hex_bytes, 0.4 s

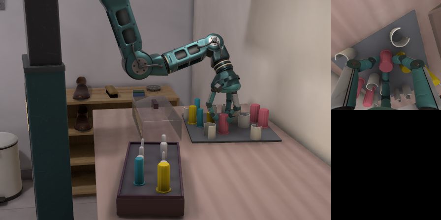R 203 433 1362, 0 100 0, -59 0 81, 35, tips 0 -24 152, 22 13 152, -23 13 152. Base. Camera 1279, 0 29 96, 100 -1 0

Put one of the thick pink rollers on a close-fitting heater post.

7F67F97A9800800800E3F8008107F87E57EE7F98157F8802800800800
